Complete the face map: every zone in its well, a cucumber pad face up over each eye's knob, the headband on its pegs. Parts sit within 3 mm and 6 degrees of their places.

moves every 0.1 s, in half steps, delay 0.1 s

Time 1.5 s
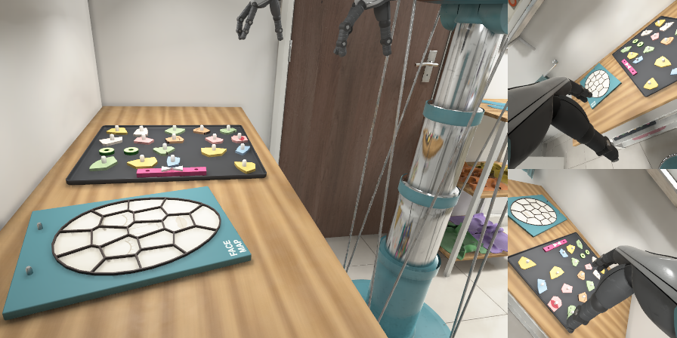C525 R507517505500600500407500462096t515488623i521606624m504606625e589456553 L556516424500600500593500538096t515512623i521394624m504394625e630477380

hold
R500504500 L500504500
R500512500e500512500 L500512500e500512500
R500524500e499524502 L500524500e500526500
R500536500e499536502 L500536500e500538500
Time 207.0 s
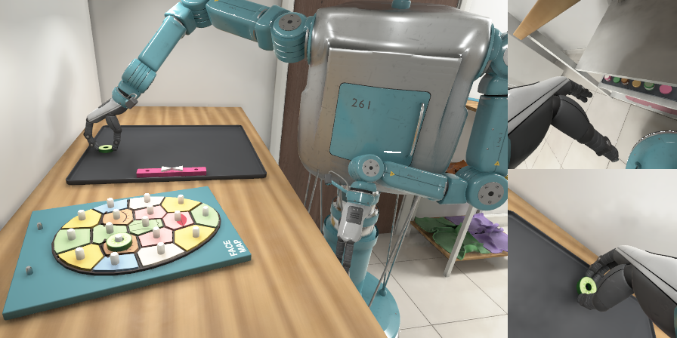C525 R401592468500600500400500497032t515523624i524569625m506570625e462499514 L563636414504599514531486594096t515512623i521394624m504394625e642590426

R524450444500488500500e506492506
R535466423500482500500m500496499e494504494
R542484408501478498500
R544494402501478498500t501507499
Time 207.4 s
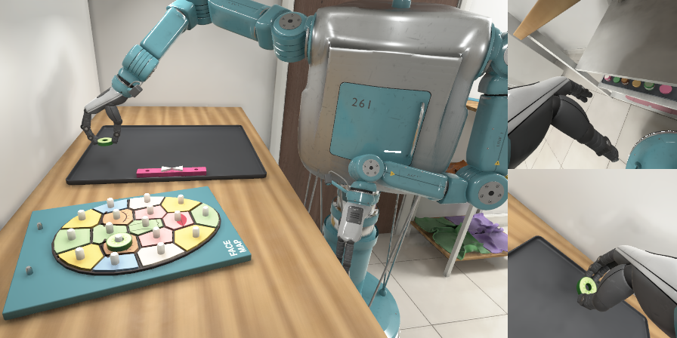C525 R407583455500600500401500487032t515523624i524569626m506570625e463498514 L563636414504599514531486594096t515512623i521394624m504394625e642590426

R546500403498478499500
R546500403498478499500
R544500402500478500500i499497499
R544500402500478500500
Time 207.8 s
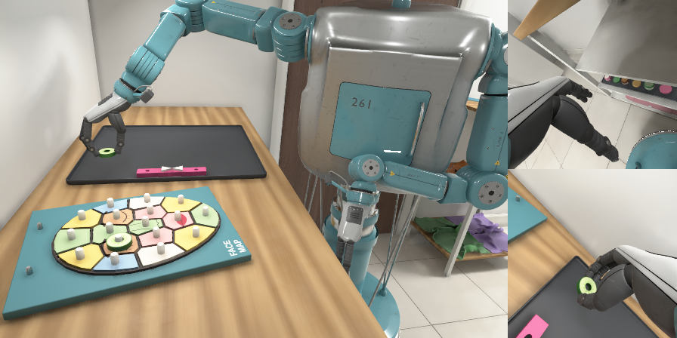C525 R417582435500600500404500471032t515523624i524569626m506570625e458503508 L563636414504599514531486594096t515512623i521394624m504394625e642590426

R544500402500478500500
R546500403498478499500
R546500403497478501500
R543500404499478502500
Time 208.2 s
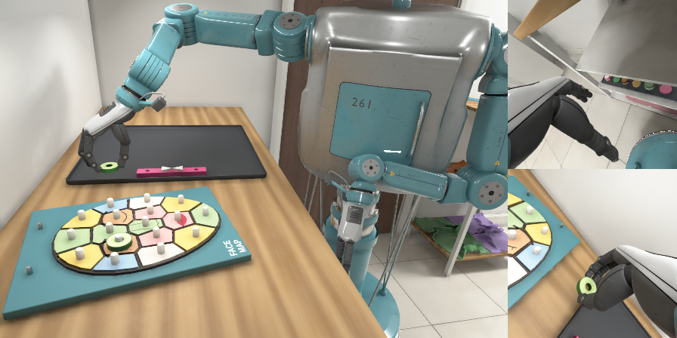C525 R426583414501600500410501456032t515523624i524569625m506570625e453512497 L563636414504599514531486594096t515512623i521394624m504394625e642590426

R543500404500478500500
R544500402500478500500
R543500407500478500500
R541502414500480500500
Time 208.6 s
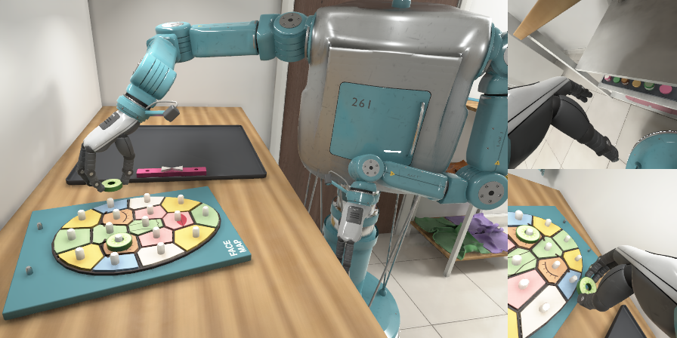C525 R435583394500600500418500443032t515523624i524569625m506570625e450523483 L563636414504599514531486594096t515512623i521394624m504394625e642590426

R533504431497484501500
R523506450497488501500e503514459
R514506471500492500500
R506504487
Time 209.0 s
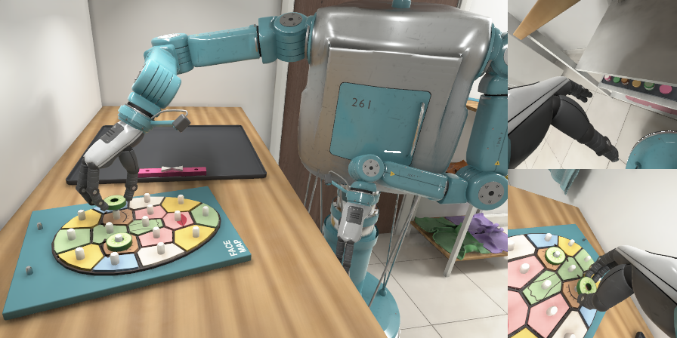C525 R441584381500600500425500434032t515523624i524569625m506570625e451529471 L563636414504599514531486594096t515512623i521394624m504394625e642590426

hold
hold
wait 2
R499504502
R499508502
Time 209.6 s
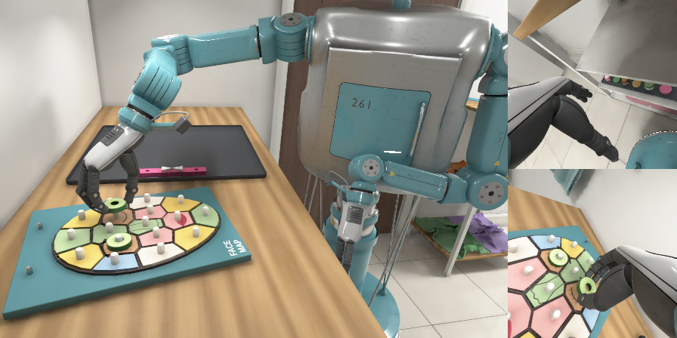C525 R441584380500600500425500434032t515523624i524569625m506570625e451529470 L563636414504599514531486594096t515512623i521394624m504394625e642590426

R499512502
R500512500
R500510500
R500510500
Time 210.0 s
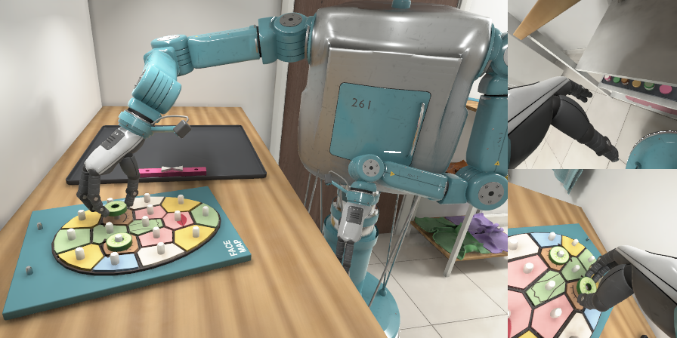C525 R441586380500600500425500434032t515523624i524569625m506570625e451530470 L563636414504599514531486594096t515512623i521394624m504394625e642590426

R500510500
R500512500
R500512500
R500510500
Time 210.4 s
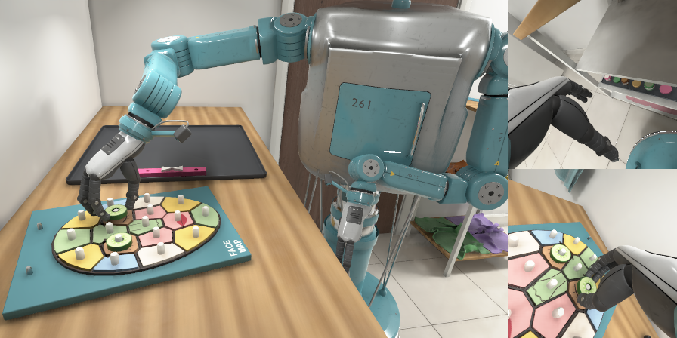C525 R441588380500600500425500434032t515523624i524569625m506570625e451531470 L563636414504599514531486594096t515512623i521394624m504394625e642590426

hold
R500502500
hold
hold
hold
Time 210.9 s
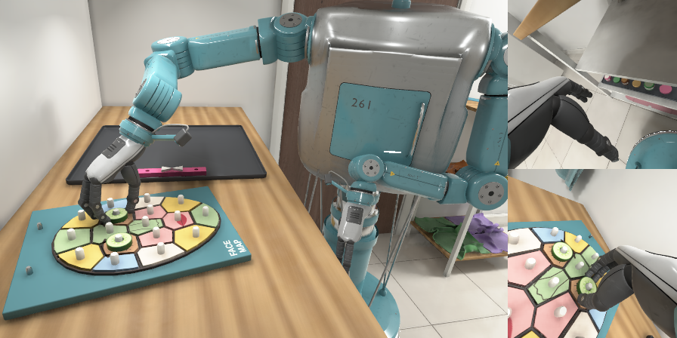C525 R441590380500600500425500434032t515522624i524569625m506570626e451531469 L563636414504599514531486594096t515512623i521394624m504394625e642590426

R500498500t500504500i500498500m500498500
Rt500499500i500499500m500499500
Ri500501500m500501500
R500498500t500499500i500502500m500502500
Rt500498500i500503500m500503500
R500494500t500497500i500503500m500503500
R500476500i500505500m500504500
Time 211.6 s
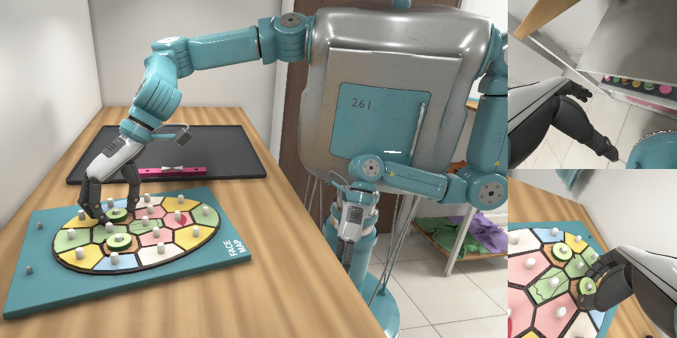C525 R441589380500600500425500434036t515520625i524571626m506572626e451531470 L563636414504599514531486594096t515512623i521394624m504394625e642590426

R498458503500498500500
R486458529500488500500
R474468559500474500500t500504500i500497500m500496500
R468482586500462500500t500506499m500496499
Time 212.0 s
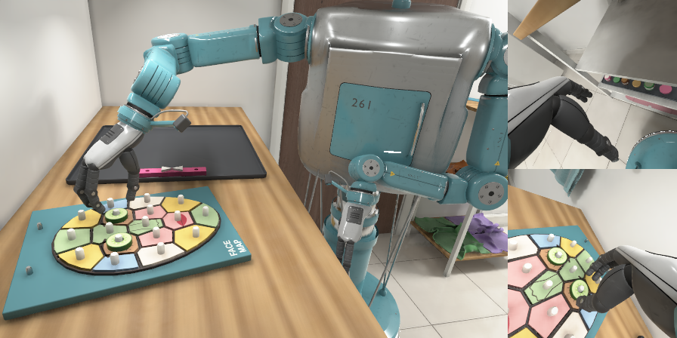C525 R440583382500600500428500431043t515518625i524575626m507576626e450528473 L563636414504599514531486594096t515512623i521394624m504394625e642590426

R474492600500454500500t500503500i500498500
R484498606500450500500t500503499i500498499m500498499
R497500608501448498500t500499500i500499500m500499500
R513500606501448498500
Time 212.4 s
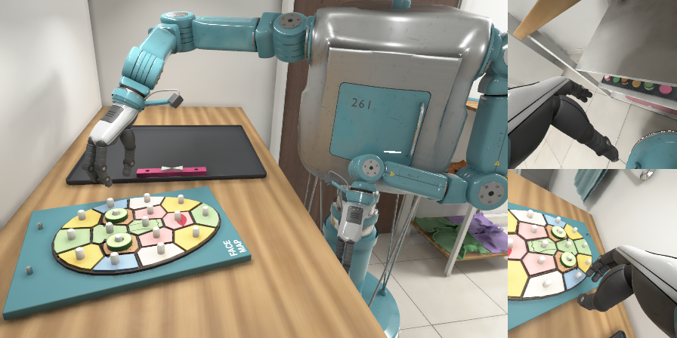C525 R435580402500600500452500412035t515522624i524572625m507572625e452515494 L563636414504599514531486594096t515512623i521394624m504394625e642590426

R527500603500448500500t500499500e538442574
R541500598500448500500e539458568
R553502591501450498500e540474564
R562506578501456498500
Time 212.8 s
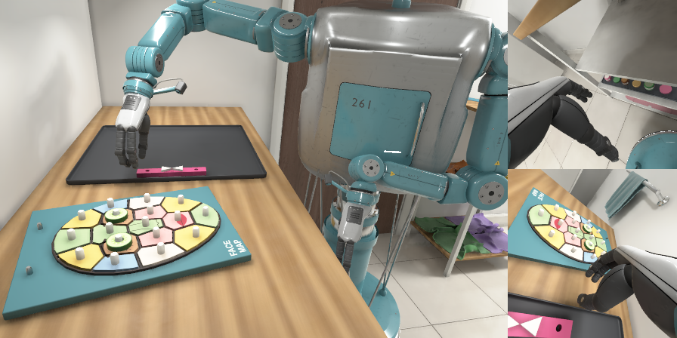C525 R440580424499600500488500401034t515522624i524571626m506571625e460502510 L563636414504599514531486594096t515512623i521394624m504394625e642590426

R563512564501460498500
R551516547501470498500
R534518529501482498500
R517512514501492498500
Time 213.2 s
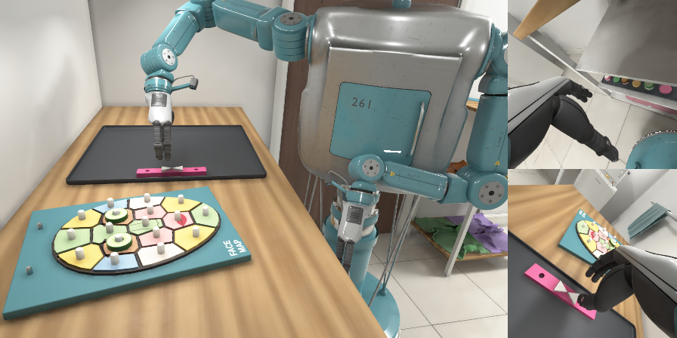C525 R452582437499600499515499401034t515522624i524571626m506571625e467500520 L563636414504599514531486594096t515512623i521394624m504394625e642590426

hold
hold
hold
R500510500
R502522501
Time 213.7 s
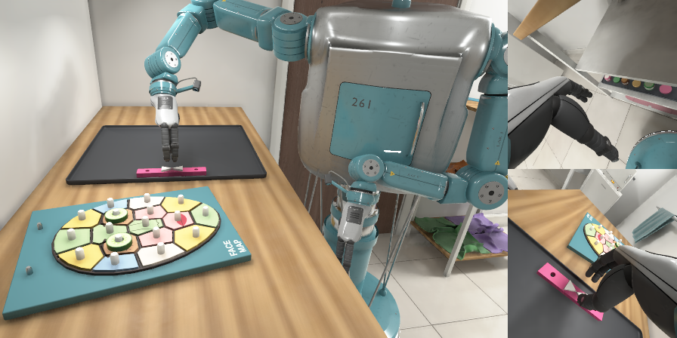C525 R454583439500600500519500402034t515522624i524571626m506571625e467500521 L563636414504599514531486594096t515512623i521394624m504394625e642590426

R502532501
R500536500
R500534500
R500530500t500502500i500497500m500498500
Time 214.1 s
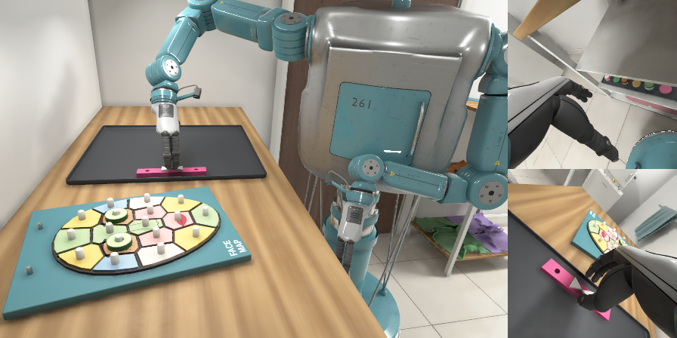C525 R454589439500600500518500402034t515522624i524571626m506571625e466502519 L563636414504599514531486594096t515512623i521394624m504394625e642590426

R500522500t500504500i500494500m500495500
R500514500
R500506500t500503500i500494499m500495500
R500502500t500503500i500494499m500495500
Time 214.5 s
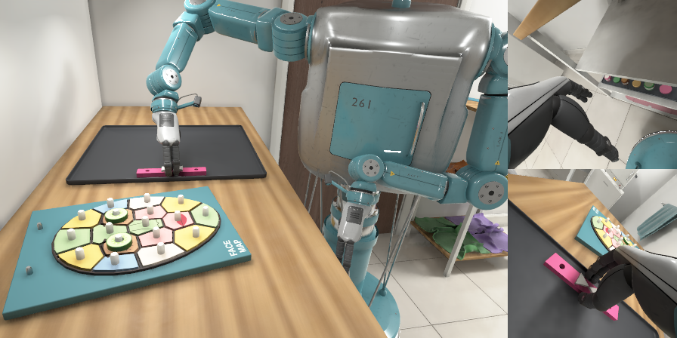C525 R454594439500600500519500402027t515525624i524566626m506567625e464504518 L563636414504599514531486594096t515512623i521394624m504394625e642590426

Rt500498500i500497500m500495500
Rt500499500i500501500m499500500
Rt500504499i499500499m500500499
Rt501510498i499497499m500499499
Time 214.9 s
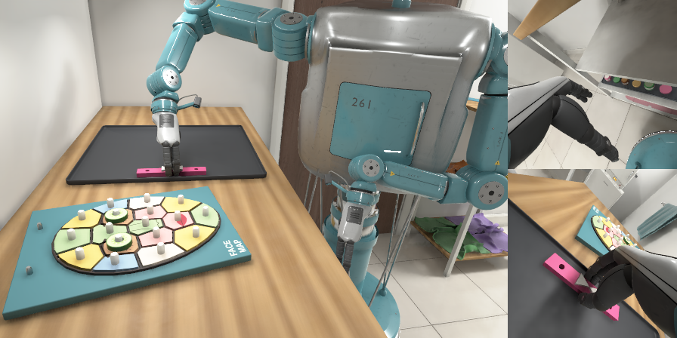C525 R454594439500600500518500402024t515524624i524563625m507563625e464504518 L563636414504599514531486594096t515512623i521394624m504394625e642590426

Rm500496498
hold
Rt500507499i499495499
R500490500
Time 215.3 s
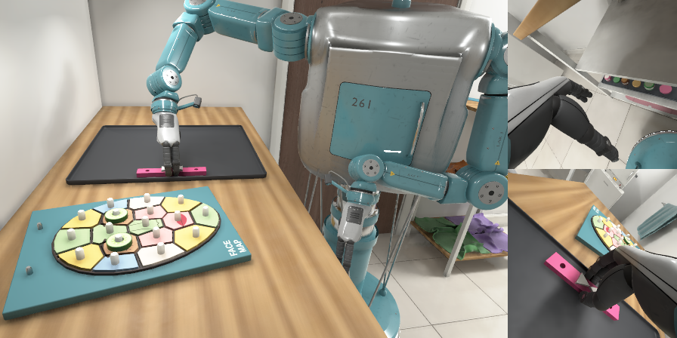C525 R454594439500600500519500402022t515527624i524564625m506564625e464504518 L563636414504599514531486594096t515512623i521394624m504394625e642590426

R498474499m500496499
R494456487500506500500i500496499
R484442466500518500500
R472446439500530500500
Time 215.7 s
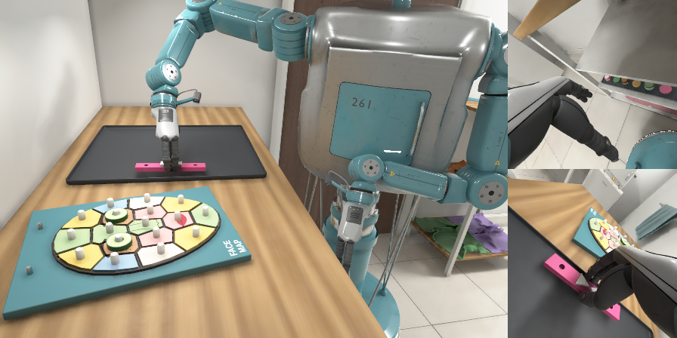C525 R454589438500600500517500401022t515526624i523563625m506563625e465502519 L563636414504599514531486594096t515512623i521394624m504394625e642590426

R462464416500540500500
R456484403500546500500e458520435
R455494397500548500500
R450498396498550499500
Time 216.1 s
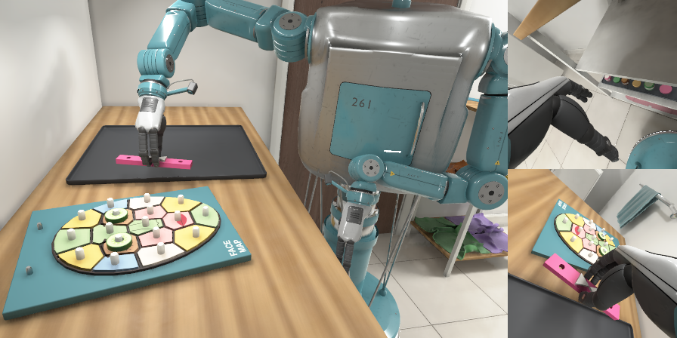C525 R448582425500600501495501400022t515526624i524563625m506563625e459501509 L563636414504599514531486594096t515512623i521394624m504394625e642590426

R450500396497552501500
R450498396499552502500
R450498396499550502500
R450500396499550502500
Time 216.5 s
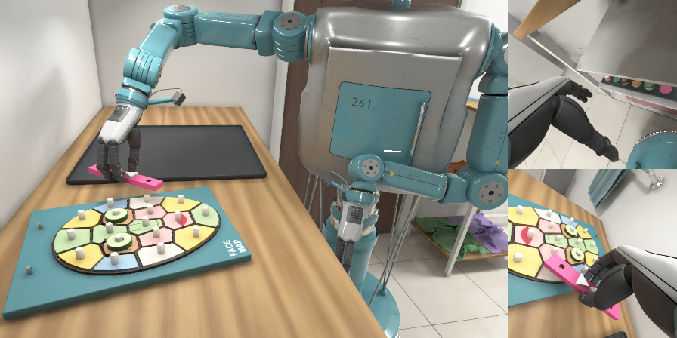C525 R438581404501600500461500408022t515526624i524563625m506564625e452515494 L563636414504599514531486594096t515512623i521394624m504394625e642590426

R452502398499550502500
R453500396500550500500
R453500396502550501500
R455504400501548503500e529530362
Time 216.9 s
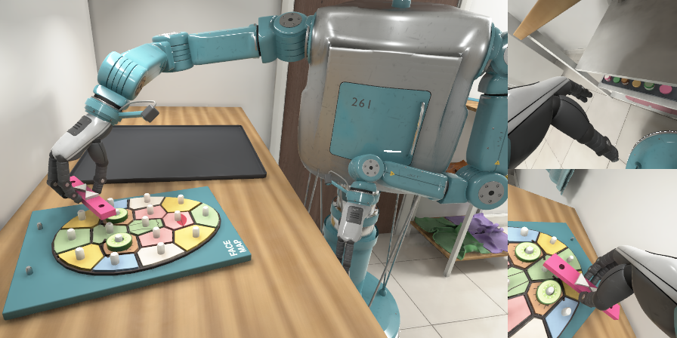C525 R427581383501600500431500428022t515526624i524563625m506564625e451529470 L563636414504599513531486594096t515512623i521394624m504394625e642590426

R458510406501544503500e542514365
R467516426501534503500
R481524452501522503500
R489524476501512503500
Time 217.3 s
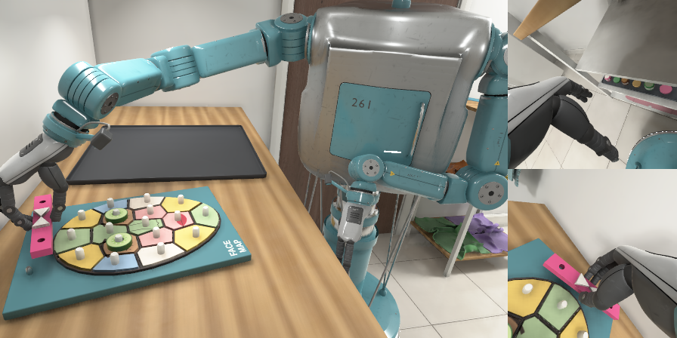C525 R418583363501600500411501454022t515526624i524563625m506564625e459534443 L563636414504599513531486594096t515512623i521394624m504394625e642590426

hold
R499502497
hold
hold
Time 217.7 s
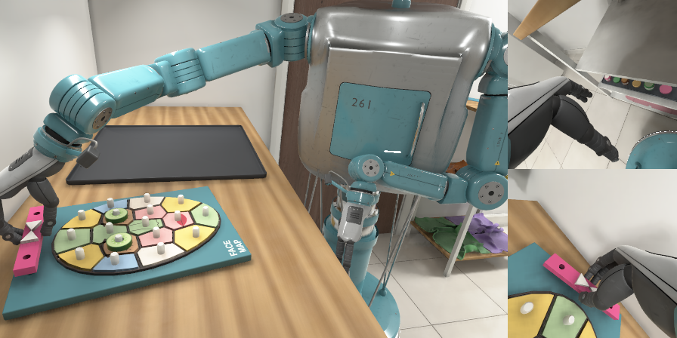C525 R416587359500600500408500461022t515526624i524563625m506564625e462535438 L563636414504599514531486594096t515512623i521394624m504394625e642590426

hold
R498504499
R498508499500502500500
R498510499t502508498
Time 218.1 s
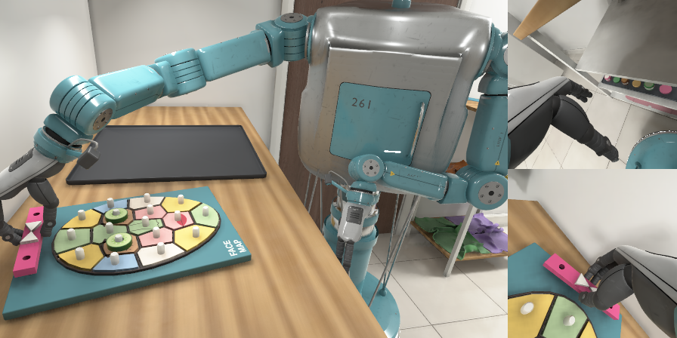C525 R416587358500600500408500461022t515526624i524563625m506564625e462535438 L563636414504599514531486594096t515512623i521394624m504394625e642590426

R500510500
R500510500
R500510500
R500510500
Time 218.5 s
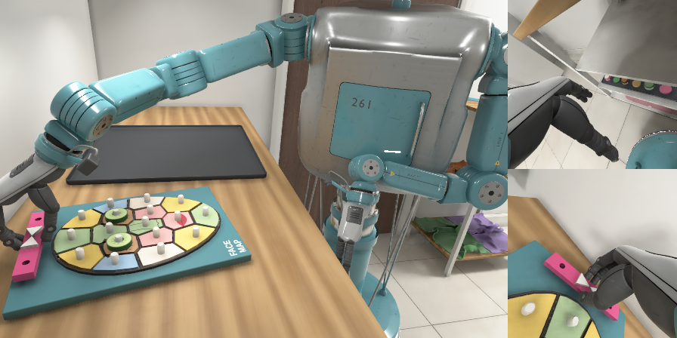C525 R416589358500600500408500462022t516526624i524563625m506563625e462536437 L563636414504599514531486594096t515512623i521394624m504394625e642590426

R500510500
hold
hold
hold
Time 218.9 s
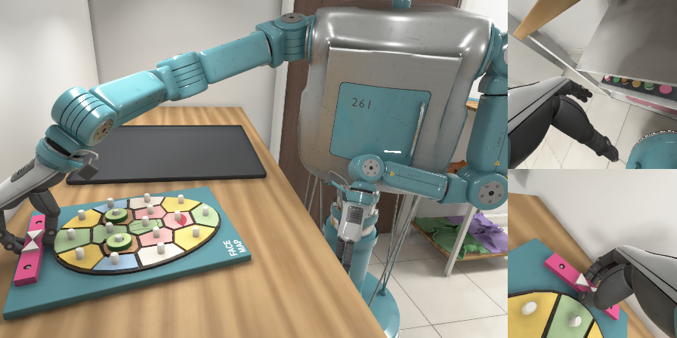C525 R416591358500600500408500462022t516526624i524563625m506563625e463537437 L563636414504599514531486594096t515512623i521394624m504394625e642590426

Rt500504499i500498499m500498499
R500498500t499500500i500499500m500499500
Rt500499500i500501500m500501500
Rt500499500i500502500m500502500
R498498499t500499500i500502500m500502500
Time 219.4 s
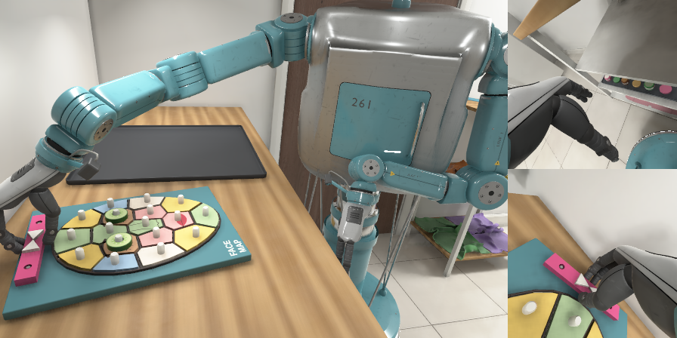C525 R416591358500600500408500462024t515525624i524564625m507564625e463536437 L563636414504599514531486594096t515512623i521394624m504394625e642590426

R498496499
R501484498
R503468502i500502500m500502500
R506444506t500501500i500503500m500503500
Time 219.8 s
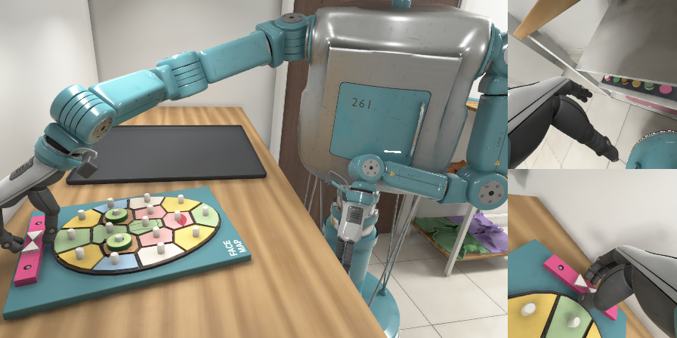C525 R415590358500600500408500462027t515524624i524565625m507566625e463536437 L563636414504599514531486594096t515512623i521394624m504394625e642590426

R510428511t500499500i500504500m500504500
R524424525t500493500i500509500m500509500
R541430540t500488500i500513500m500513500
R551442554t500484500i500517500m500517500e468480565
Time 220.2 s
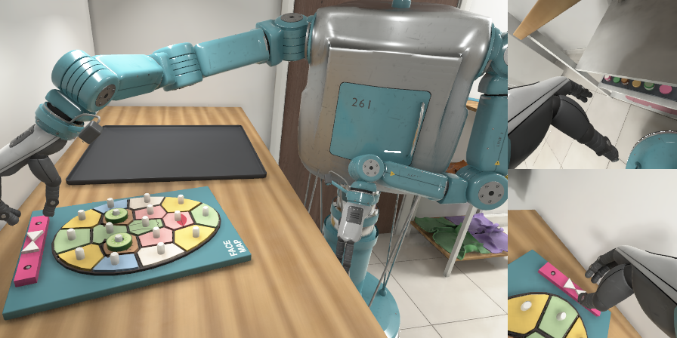C525 R418576361500600500408500462033t515523624i524571625m507571625e459532441 L563636414504599514531486594096t515512623i521394624m504394625e642590426

R558456561t500482500i500518500m500518500
R565468566t500481500i500518500m500518500
R567472567t500481499i500517499m500518500
R567474567t500486499i499512499m500514500
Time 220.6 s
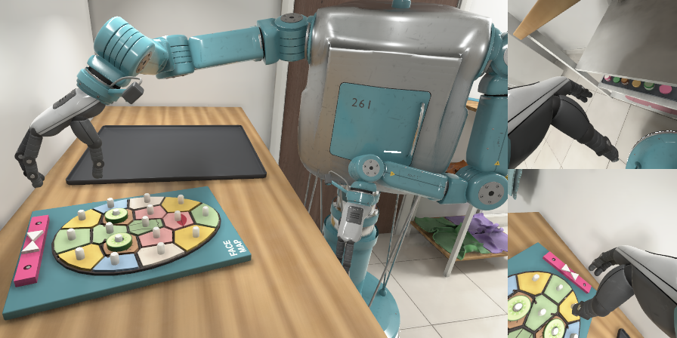C525 R430566373499600500408499462076t515502625i524593626m507592625e453529455 L563636414504599514531486594096t515512623i521394624m504394625e642590426

R565474566i500508499
R563474564501502498500t500497499
R559476560
R546482546
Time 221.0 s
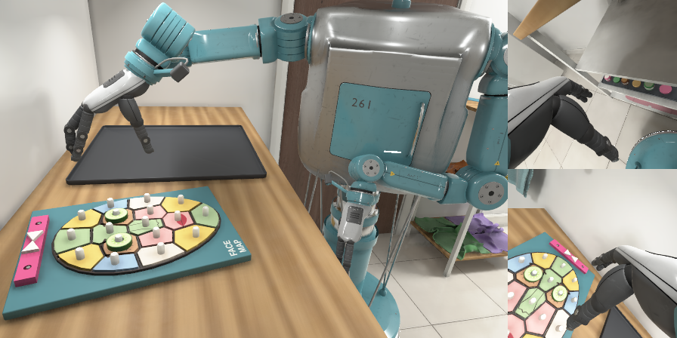C525 R444560386499600500407499462096t515488623i524606624m507606625e450526466 L563636414504599514531486594096t515512623i521394624m504394625e642590426

R532490532i500501500
R517496518
hold
hold
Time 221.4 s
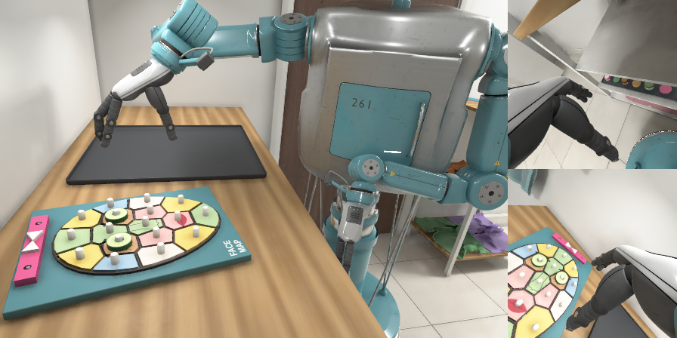C525 R451557394499600500407499462096t515488623i524605624m507606625e450524471 L563636414504599514531486594096t515512623i521394624m504394625e642590426

hold
hold
hold
hold
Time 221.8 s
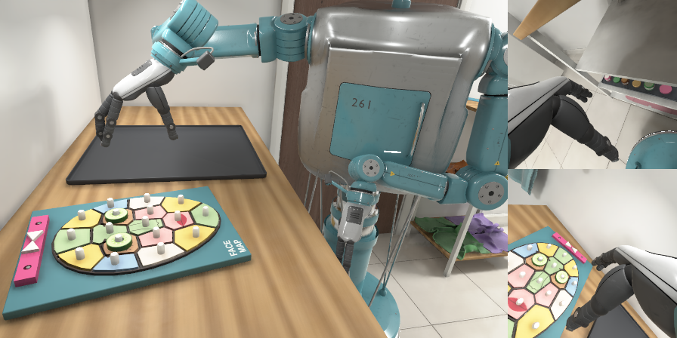C525 R451557394500600500407500463096t515488623i524606624m507606625e450524471 L563636414504599514531486594096t515512623i521394624m504394625e642590426

hold
hold
hold
